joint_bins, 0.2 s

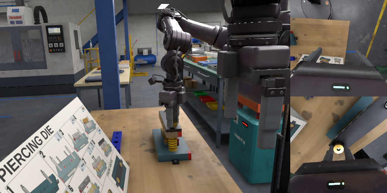R joints 112 17 -108 114 -71 15 44, 380 -15 139, 0 0 -100, -62 -79 0, 33. L joints 15 136 -7 122 -71 43 119, 337 408 296, 0 -1 -100, 3 100 -1, 110. Torso joints 780. Base. Camera 508 730 431, -4 -97 -25, -100 5 -4

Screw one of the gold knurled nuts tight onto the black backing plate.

128 128 127 128 130 128 215 0 128 128 128 128 128 127 128 255 129 128 128 128
